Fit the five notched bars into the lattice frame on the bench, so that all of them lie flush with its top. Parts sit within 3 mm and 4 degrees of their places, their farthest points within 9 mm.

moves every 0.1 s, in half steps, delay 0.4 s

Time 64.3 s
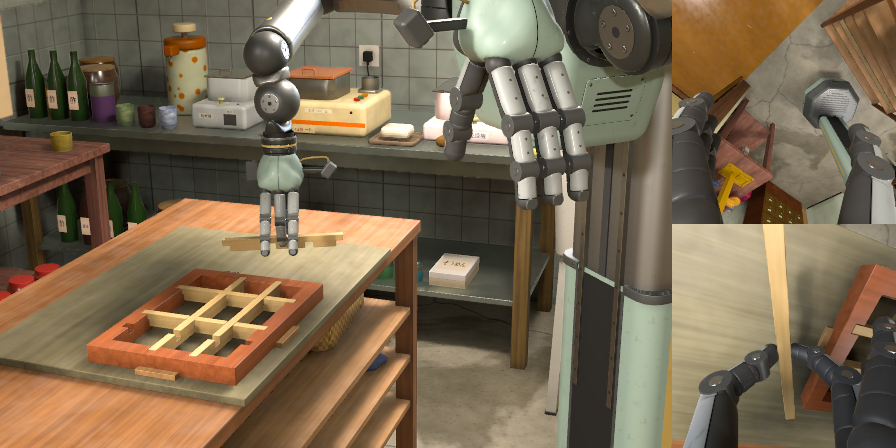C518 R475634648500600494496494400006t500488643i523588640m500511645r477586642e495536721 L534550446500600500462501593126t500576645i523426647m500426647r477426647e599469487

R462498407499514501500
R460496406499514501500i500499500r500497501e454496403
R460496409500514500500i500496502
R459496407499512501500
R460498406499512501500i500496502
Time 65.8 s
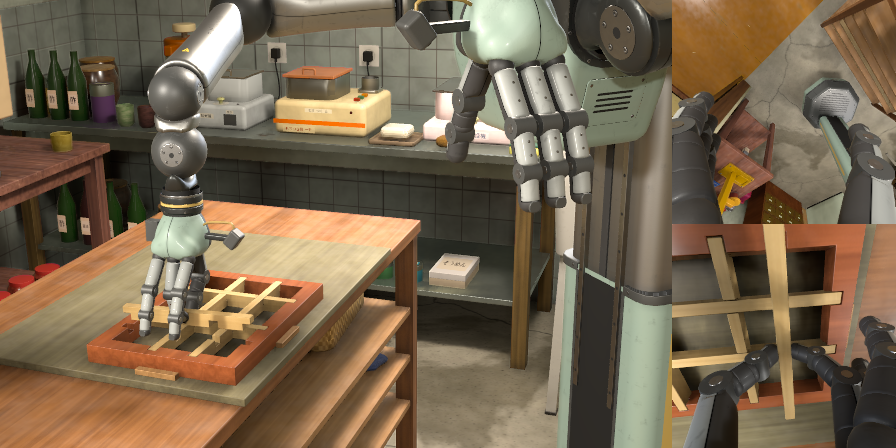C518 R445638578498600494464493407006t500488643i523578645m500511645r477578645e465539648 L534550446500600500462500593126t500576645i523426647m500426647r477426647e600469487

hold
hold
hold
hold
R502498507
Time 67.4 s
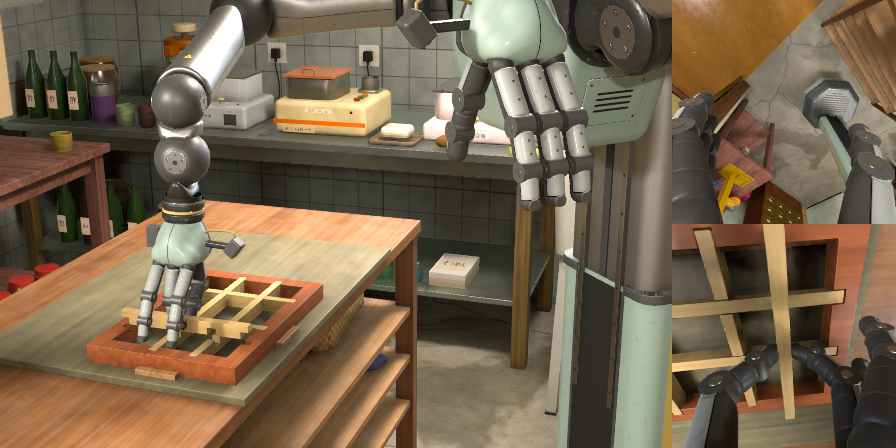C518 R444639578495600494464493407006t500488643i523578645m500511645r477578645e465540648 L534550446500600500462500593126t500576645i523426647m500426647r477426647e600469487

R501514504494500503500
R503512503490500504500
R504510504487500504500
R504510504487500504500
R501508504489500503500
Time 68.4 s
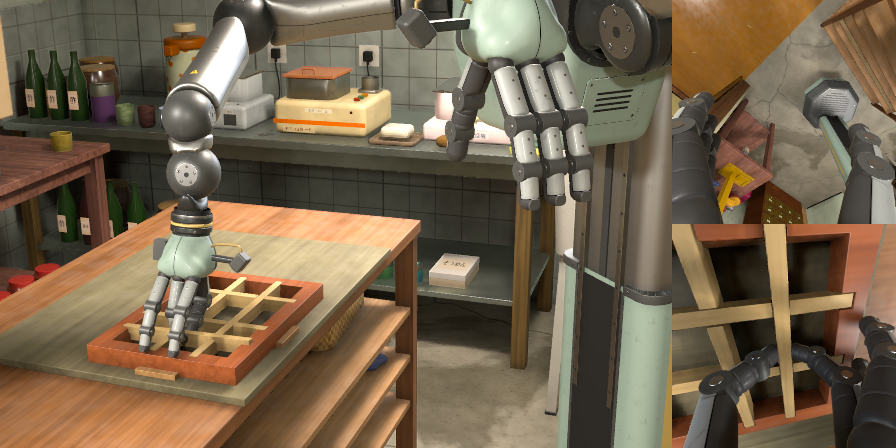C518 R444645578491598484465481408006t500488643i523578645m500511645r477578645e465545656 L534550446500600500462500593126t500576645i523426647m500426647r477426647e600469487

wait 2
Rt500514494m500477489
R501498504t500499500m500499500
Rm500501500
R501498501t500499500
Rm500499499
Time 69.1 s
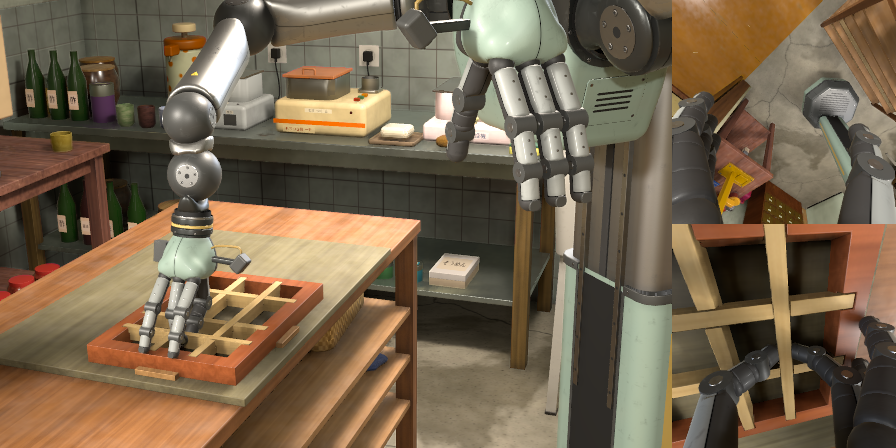C518 R444646578491598483465481408006t500488643i523578645m500511645r477578645e465545656 L534550446500600500462500593126t500576645i523426647m500426647r477426647e600469487

R501496501t500499500m500499499
R500492503t500495500i500502499m500504500r500502499
R500484503t500489501i500512494m500509500r500512494
R501472501t500486501i500514492m500513500r500517491
R503460503t500486501i500514492m500513501r500516490
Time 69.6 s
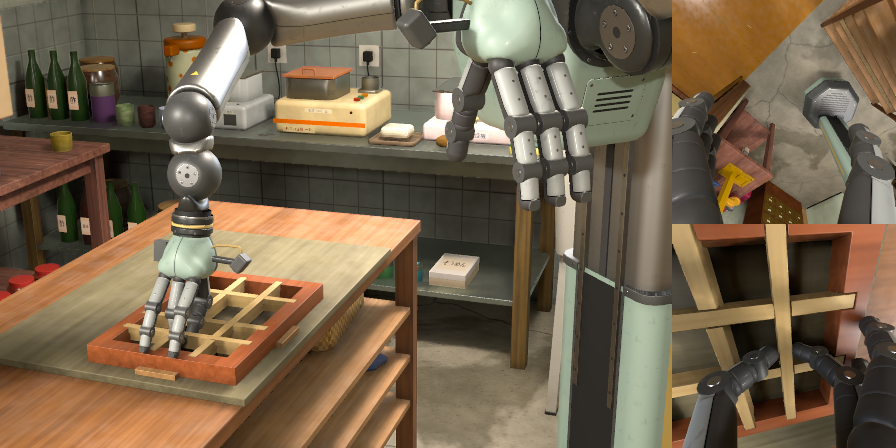C518 R444646578491598484465481408011t500486644i523578645m500514646r477578645e465545656 L534550446500600500462500593126t500576645i523426647m500426647r477426647e599469487

R507440504503500500500i500513491r500511492e497464500
R513424504506500497500i500511492r500507494e496452490
R528416505510500496500i500507494r500508493
R543418508511500494500
R547426509510500496500i500501499r500504496e503442483
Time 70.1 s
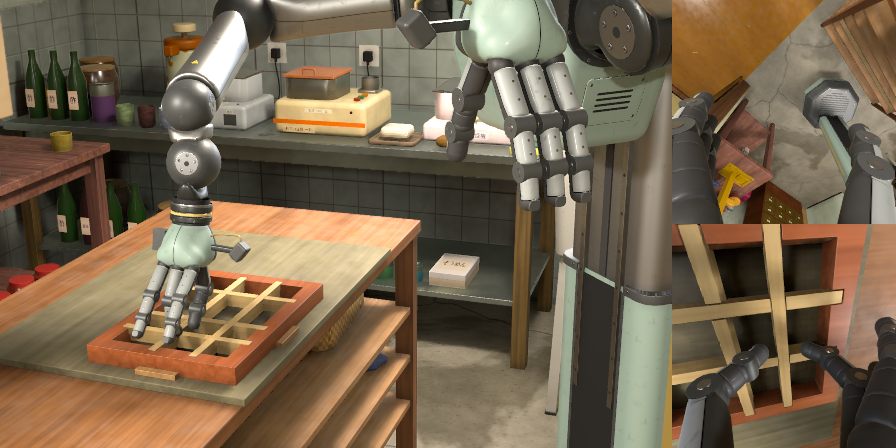C518 R444639578491598484465481408038t500472645i523593637m500528647r477595636e465539657 L534550446500600500462500593126t500576645i523426647m500426647r477426647e599469487

R541440509508500497500i500503497r500504497e505430483
R531458508507500498500e507442481
R521474507e505464489
R510486504r500501499
hold
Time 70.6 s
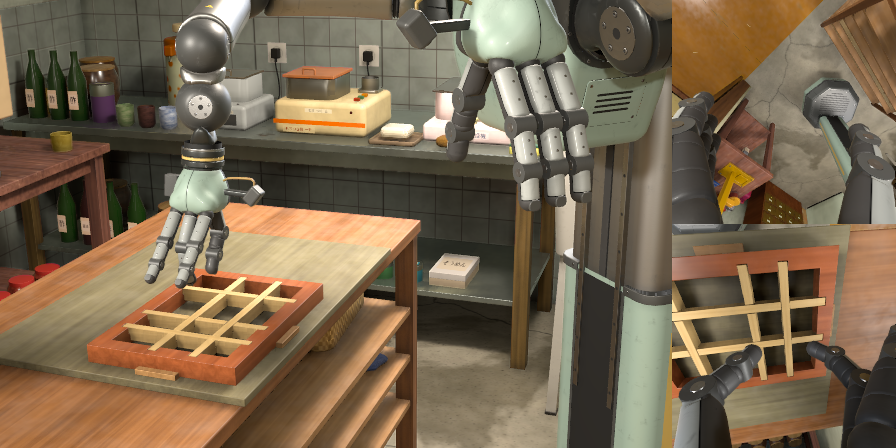C518 R453618579494599492464490407044t500468645i523600632m500530647r477600632e465524655 L534550446500600500462500593126t500576645i523426647m500426647r477426647e599469487

hold
hold
hold
hold
hold
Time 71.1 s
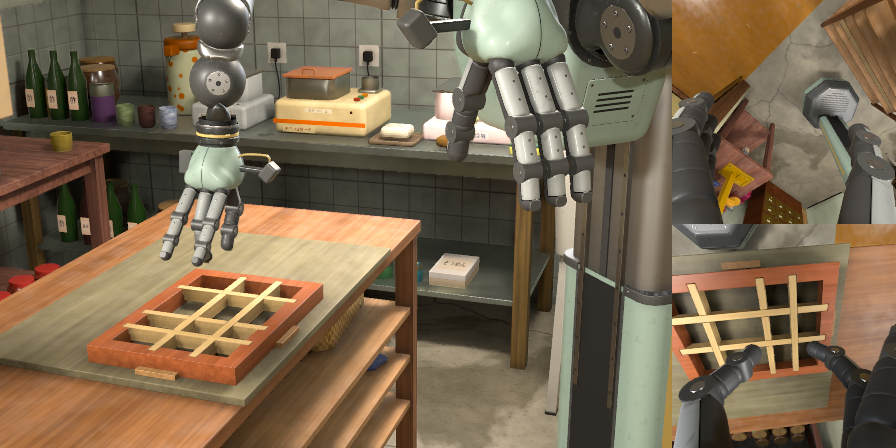C518 R457613580494600494464492407044t500468645i523600631m500530647r477603629e466519654 L534550446500600500462500593126t500576645i523426647m500426647r477426647e599469487

R503500503
hold
R501498501
hold
hold
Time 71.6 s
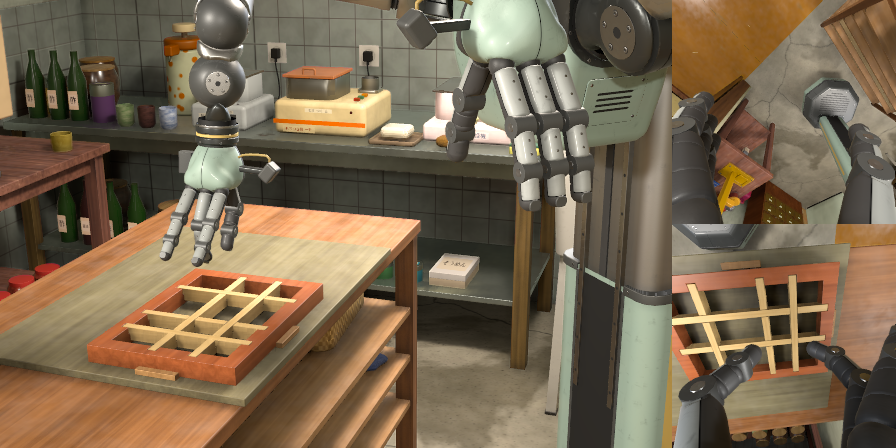C518 R457613580494600494464493407044t500468645i523600631m500530647r477603629e466519654 L534550446500600500462500593126t500576645i523426647m500426647r477426647e599469487

hold
hold
hold
hold
hold
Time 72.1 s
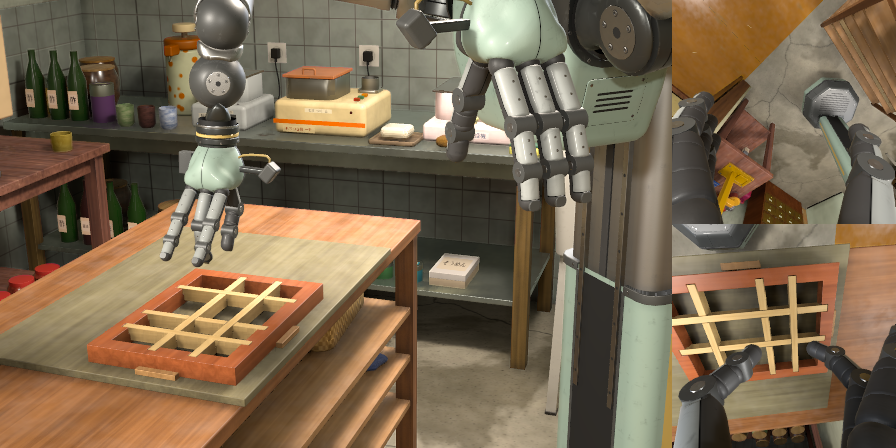C518 R457613580494600494464493407044t500468645i523600631m500530647r477603629e466519654 L534550446500600500462500593126t500576645i523426647m500426647r477426647e599469487

done
